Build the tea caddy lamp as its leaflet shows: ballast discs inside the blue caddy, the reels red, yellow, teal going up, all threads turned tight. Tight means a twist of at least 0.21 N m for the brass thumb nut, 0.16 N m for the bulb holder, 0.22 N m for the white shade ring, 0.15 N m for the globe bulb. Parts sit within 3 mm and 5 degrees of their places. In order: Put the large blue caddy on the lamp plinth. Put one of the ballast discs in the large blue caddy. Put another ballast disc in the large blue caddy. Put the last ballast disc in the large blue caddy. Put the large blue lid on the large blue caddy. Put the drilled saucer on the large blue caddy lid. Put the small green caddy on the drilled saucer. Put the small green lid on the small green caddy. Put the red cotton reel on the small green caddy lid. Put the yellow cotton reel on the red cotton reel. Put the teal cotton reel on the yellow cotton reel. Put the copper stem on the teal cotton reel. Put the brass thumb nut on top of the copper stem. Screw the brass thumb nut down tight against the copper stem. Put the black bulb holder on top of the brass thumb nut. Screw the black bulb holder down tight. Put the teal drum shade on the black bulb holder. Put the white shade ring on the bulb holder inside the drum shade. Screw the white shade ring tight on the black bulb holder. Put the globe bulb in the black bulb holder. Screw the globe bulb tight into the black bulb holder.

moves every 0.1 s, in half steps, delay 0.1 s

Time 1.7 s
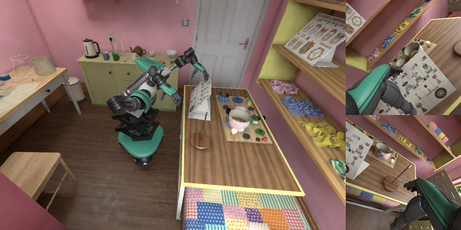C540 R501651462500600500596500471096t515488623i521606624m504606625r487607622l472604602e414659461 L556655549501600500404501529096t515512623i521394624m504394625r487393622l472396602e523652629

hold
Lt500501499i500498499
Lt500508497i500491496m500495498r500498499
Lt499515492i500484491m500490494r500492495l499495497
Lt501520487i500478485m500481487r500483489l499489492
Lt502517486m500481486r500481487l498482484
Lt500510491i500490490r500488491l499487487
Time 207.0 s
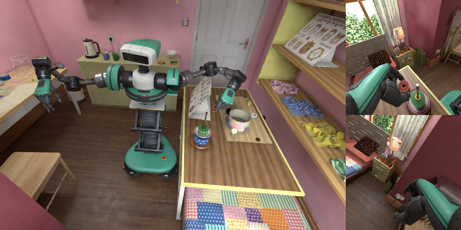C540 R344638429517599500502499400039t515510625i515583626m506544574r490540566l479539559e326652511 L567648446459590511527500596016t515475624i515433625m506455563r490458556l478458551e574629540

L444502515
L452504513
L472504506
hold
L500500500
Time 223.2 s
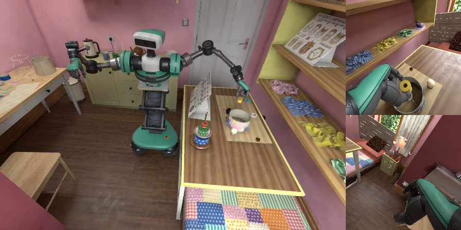C540 R349638502517599500502499400039t515510625i515583626m506544574r490540566l479539559e331652584 L628668500479592466416500554015t515474624i515433626m506455562r490458556l478458551e576611604

L423452410500526500500
L418454413498526501500
L411458417498526501500
L408460420500526500500
L402464426500526500500
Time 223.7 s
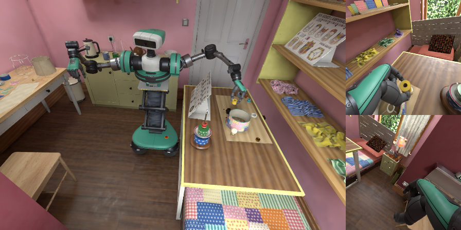C540 R349638502517599500502499400039t515510625i515583626m506544574r490540566l479539559e331652584 L608657478472592472430500571015t515474624i515433626m506455562r490458556l478458551e581615593

L398468431498526501500e510520444
L393472434498524501500e507520442
L390476437498524501500e503516439
L394480444498522501500e496502443
L406482454498520501500
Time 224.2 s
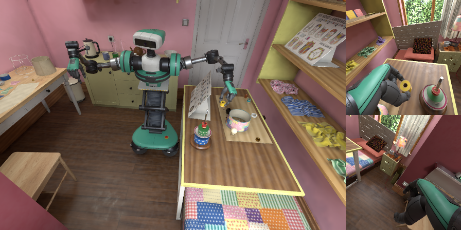C540 R349638502517599500502499400039t515510625i515583626m506544574r490540566l479539559e331652584 L582650461466592479447500585015t515474624i515433626m506455562r490458556l478458551e583620578

L421490464498516501500
L438496475498512501500
L460498485
L483498494
hold
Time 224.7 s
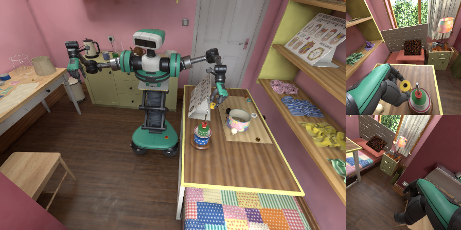C540 R349638502517599500502500400039t515510625i515583626m506544574r490540566l479539559e331652584 L566648454464592482455500589015t515474624i515433626m506455562r490458556l478458551e580615570

hold
hold
hold
L483498489
L465498478
L455500472
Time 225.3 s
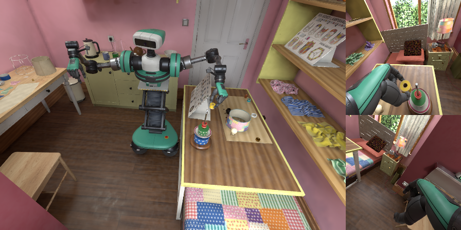C540 R349638502517599500502499400039t515510625i515583626m506544574r490540566l479539559e331652584 L566648454464591482455500589015t515474624i515433626m506455562r490458556l478458551e580614569

L461504476
L476502486
hold
hold
hold
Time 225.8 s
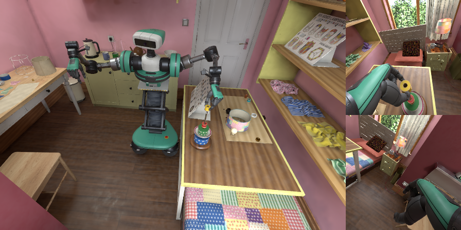C540 R349638502517599500502500400039t515510625i515583626m506544574r490540566l479539559e331652584 L558648449464592482455500589015t515474624i515433626m506455562r490458556l478458551e576609564

hold
L500504500
L500508500
L501510502
L501512502
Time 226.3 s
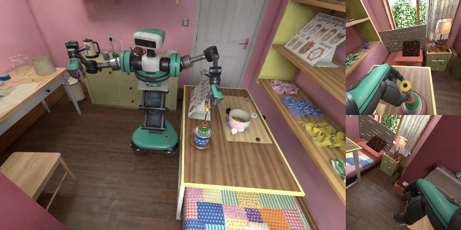C540 R349638502517599500502499400039t515510625i515583626m506544574r490540566l479539559e331652584 L558649449464592482455500589015t515474624i515433626m506455562r490458556l478458551e576609564

L500510500
L500508500
hold
hold
hold
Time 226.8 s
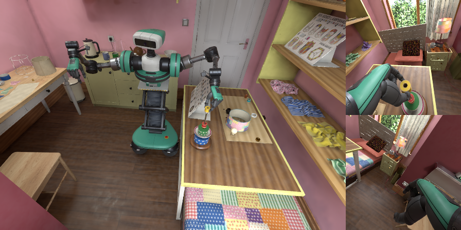C540 R349638502517599500502499400039t515510625i515583626m506544574r490540566l479539559e331652584 L558651449464592482455500589016t515474624i515433625m506455562r490458556l478458551e577610564

L500502500500502500500
L500516500500504500500
L500534500500506500500
L500554500500506500500
L499568498500508500500
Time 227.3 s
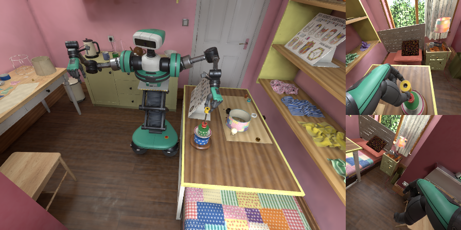C540 R349638502517599500502499400039t515510625i515583626m506544574r490540566l479539559e331652584 L558654449464592483457500590016t515475624i515433625m506455562r490458556l478458551e577612564

L501578497500510500500
L500580500501510502500
L500572500501510502500
L500556500500508500500
L500536500
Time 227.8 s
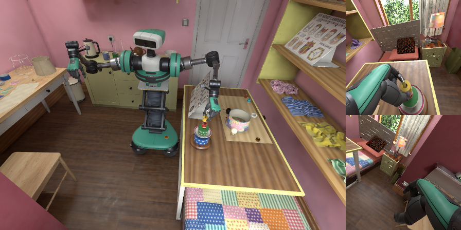C540 R349638502517599500502499400039t515510625i515583626m506544574r490540566l479539559e331652584 L558672449462591486464499593016t515475624i515433625m506455562r490458556l478458551e580619562

L500520500
L500510500500502500500
hold
L500502500500500500500
hold
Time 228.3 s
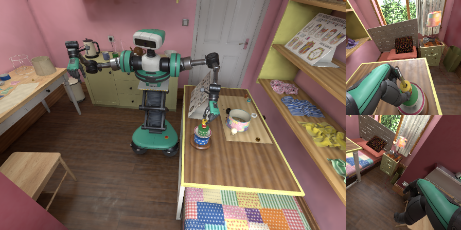C540 R349638503517599500502499400039t515510625i515583626m506544574r490540566l479539559e331652584 L558678449462592487467500594016t515475624i515433625m506455562r490458556l478458551e580621562

hold
Li501510497r500499499
Lt501495499i501505499
Lt500501500i500499500r500501500
Lr500501500
Lt500502500i500498500
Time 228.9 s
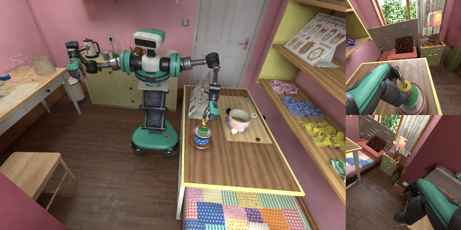C540 R349638502517599500502499400039t515510625i515583626m506544574r490540566l479539559e331652584 L558678449462592487467500594017t515476624i515432625m506455562r490458556l478458551e580621562

Lt500502500i500498500
Lt500503500i500497500
L500498500t500508500i500491500m500501505r500500503l500500502
Lt500511500i500488500m500501506r500501503l501502505
Lm500500506r500501507l500501503
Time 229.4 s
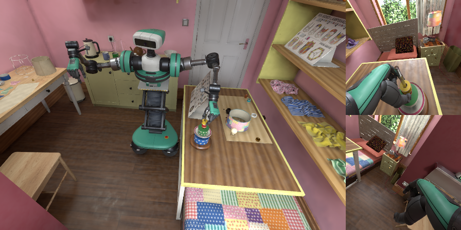C540 R349638502517599500502499400039t515510625i515583626m506544574r490540566l479539559e331652584 L558678449462592487467500594026t515482625i515425626m506455565r490458557l478458552e580621562

Lm500500506r500500504l501502505
Lm500500505r500500503l500501504
Lm500501504r500500502
Lr500500502
Lm500501501r500500502l501500501
L515494506m500500501r500500502
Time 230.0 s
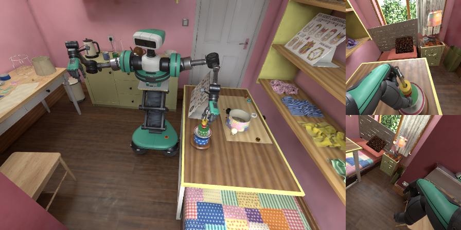C540 R349638502517599500502499400039t515510625i515583626m506544574r490540566l479539559e331652584 L558678449462592487467500594037t515489624i515418625m506456573r490459564l478461559e580621562

L537486514
L567480522500494500500r500501501
L591478532500486500500
L585484533500482500500e526620543
L569492530500476500500e514658525
